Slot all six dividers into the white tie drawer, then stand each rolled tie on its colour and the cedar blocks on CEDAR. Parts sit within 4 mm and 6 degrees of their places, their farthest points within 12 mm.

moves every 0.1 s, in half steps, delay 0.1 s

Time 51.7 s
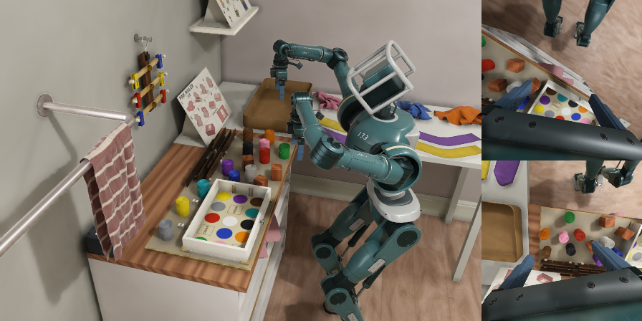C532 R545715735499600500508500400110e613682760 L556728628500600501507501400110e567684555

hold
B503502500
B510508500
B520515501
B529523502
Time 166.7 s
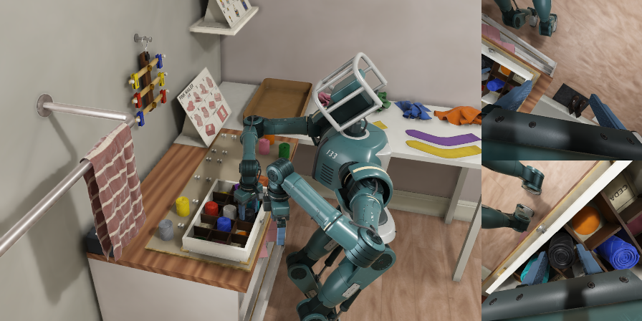C532 R506780596500600500427500431061e514724670 L528728514500600501508501400110e580704471

hold
R500496500
R500474500
R501450504
R505438530500504500500
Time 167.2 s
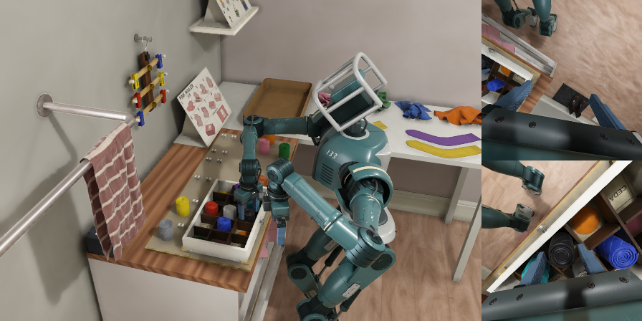C532 R506776596500600500427500431061e514721671 L528728514500600501508501400110e580704471

R511442561500506500500
R516458589500508500500
R519474602500508500500
R521486606500508500500
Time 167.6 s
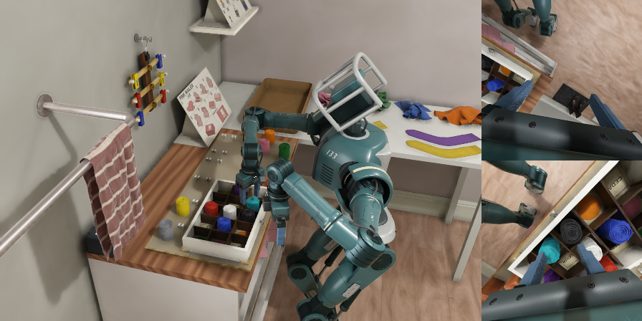C532 R509766610500600499424499434061e518717687 L528728514500600501508501400110e580704471

R522490608502508500500
R522494610502508500500
R520496610502506498500
R520498610500506498500
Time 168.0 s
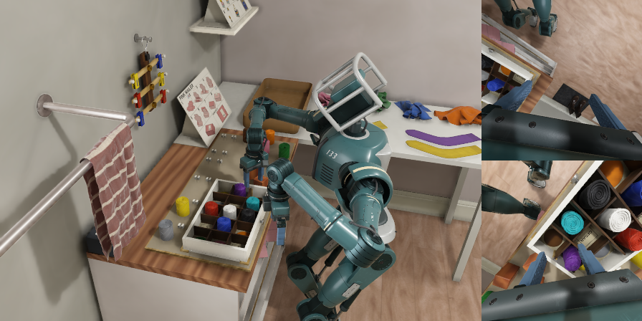C532 R514764633499600499421499439061e531717708 L528728514500600501508501400110e580704471

R522498608500506500500
R522498608502508500500
R520498608502508500500
R520500608502506500500
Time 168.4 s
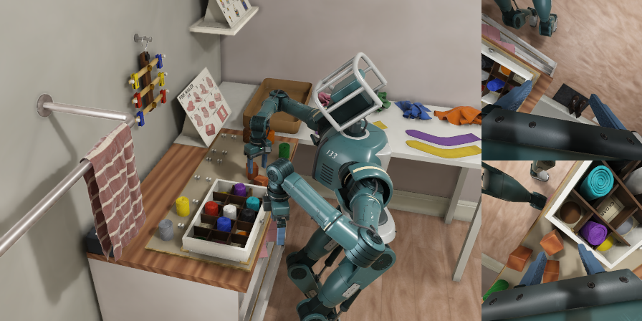C532 R518763656500600500418499443061e551717726 L528727514500600501508501400110e580704471

R522502610500506498500
R522502610500506498500
R520502610502506500500
R520502608502506500500
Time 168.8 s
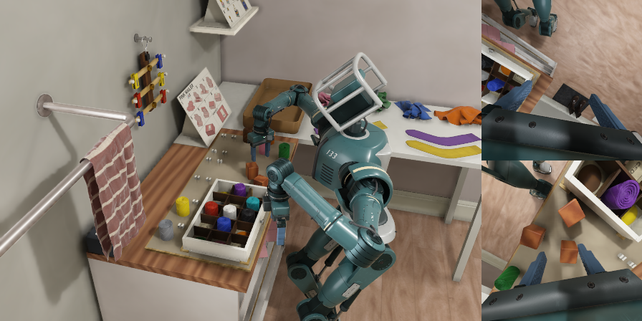C532 R523763679500600499416499446061e576715735 L528727514500600501508501400110e580704471

R520504608500506500500
R520506608500506500500e592496505
R520506610502508500500e579502500
R520506610502508500500
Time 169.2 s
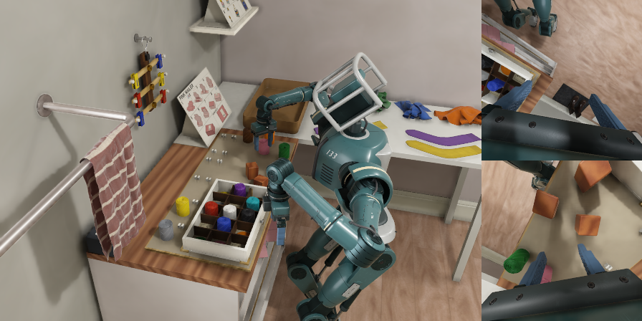C532 R527764702500600499413499450061e596714736 L528728514500600501508501400110e580704471

R520508610500506500500
R520510608500506500500
R520510608502506500500
R520512608502506500500e530504495
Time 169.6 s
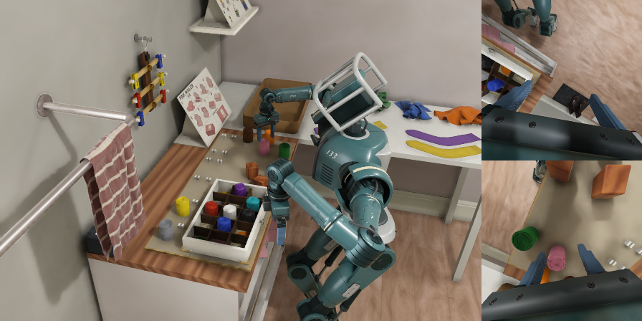C532 R532766726500600499411499455061e607713735 L528727514500600501508501400110e580704471

R520514608502508500500
R520516608500508500500
R519522604500508500500
R516528585502508500500
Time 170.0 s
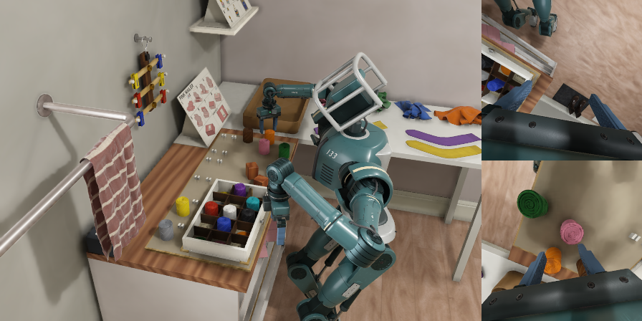C532 R536769749500600499409500460061e610713734 L528728514500600501508501400110e580704471

R511530561502508502500
R506518531
R502506512
hold
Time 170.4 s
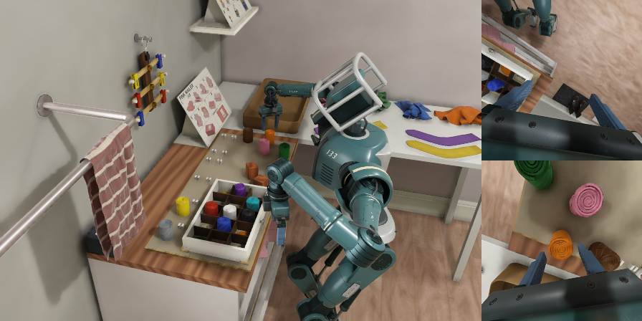C532 R539774760499600500407499463061e609713734 L528727514500600501508501400110e580704471

hold
hold
hold
R500518498500500498500e500506500
R502538498e498506500
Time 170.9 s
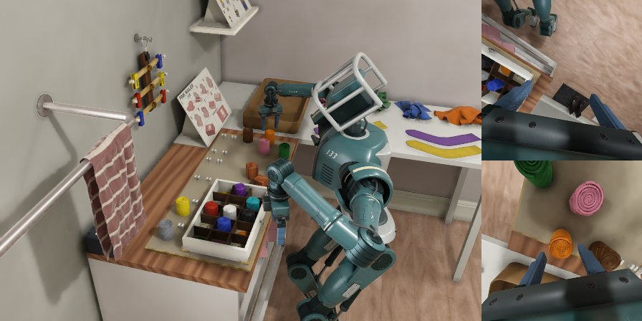C532 R538774760499600500407499463061e609713734 L528728514500600501508501400110e580704471

R502542498e496508503
R500532500
R498518500
hold
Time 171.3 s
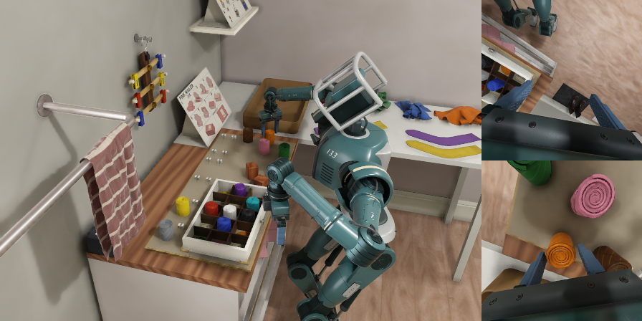C532 R539782760500600500407500464061e608714735 L528727514500600501508501400110e580703471

hold
hold
R502498500500500500480
hold
hold
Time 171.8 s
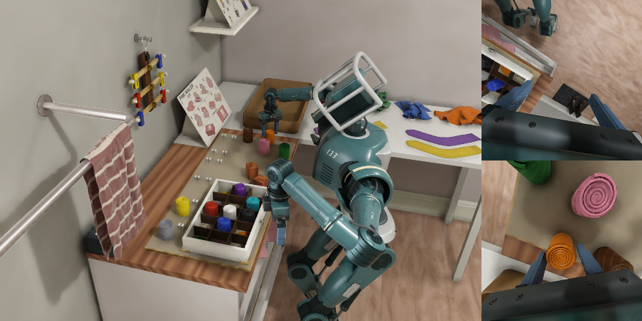C532 R539782759500600500407500463053e608714735 L528728514500600501508501400110e580704471

hold
R498500500500500500497
hold
R500500500
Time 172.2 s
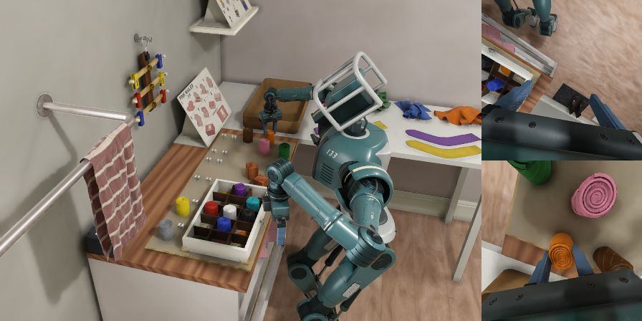C532 R539782759500600500407500463039e608714735 L528727514500600501508501400110e580704471

hold
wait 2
R500476500
R500450498
R498422488500498500500
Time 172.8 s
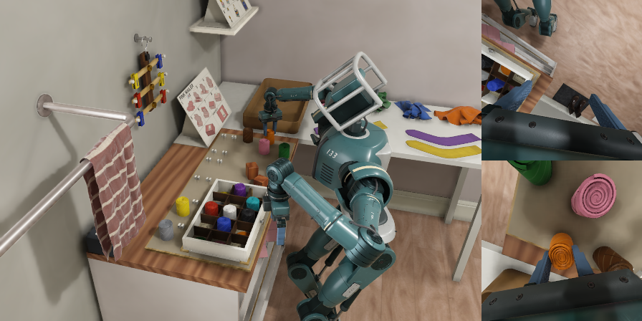C532 R539779759500600500407500463039e609714734 L528727514500600501508501400110e580704471

R493408473500496500500
R487420441500494500500
R482442414500494500500e498504500
R479460396500492500500e488506502
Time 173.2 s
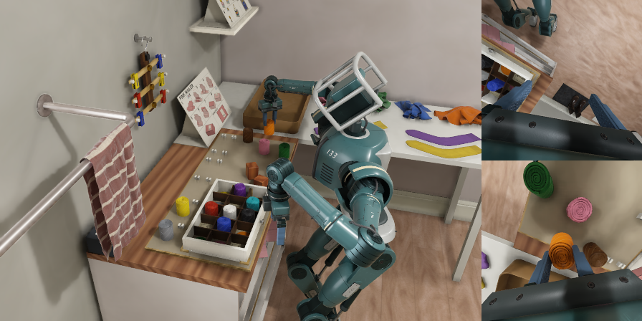C532 R537762751500600500408500460039e609713734 L528728514500600501508501400110e580704471

R478470392500492500500e483508505
R478478390500494498500
R475482389498494500500
R477486386498494500500
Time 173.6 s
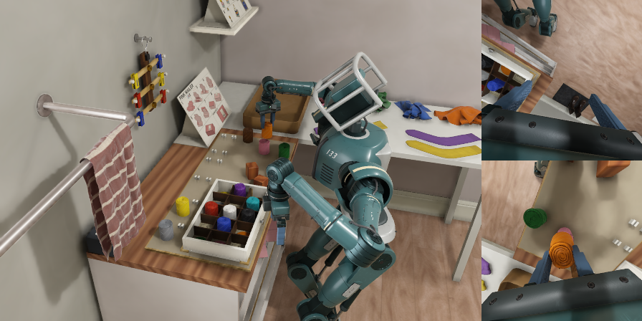C532 R532756728500600501410500456039e604714735 L528727514500600501508501400110e580704471

R477488386500494500500
R477490388500494498500
R477492388498494498500
R475492389498494500500
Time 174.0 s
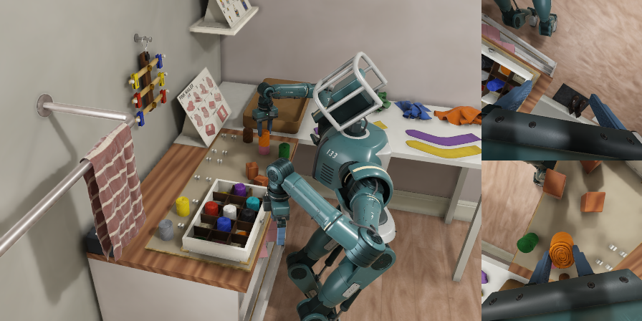C532 R527753704501600501412501452039e590713737 L528728514500600501508501400110e580704471

R475494389498494500500
R477496388498494500500
R477498388500494500500
R477498388500494500500
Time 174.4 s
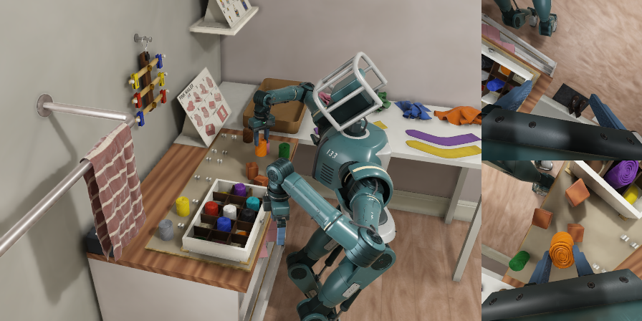C532 R522752680500600500415500448039e567714733 L528727514500600501508500400110e580704471

R475498389498494500500e385498452 Le502500500
R475500389498494500500e389494439
R477500388e394494430
R477502386500494502500e398496421
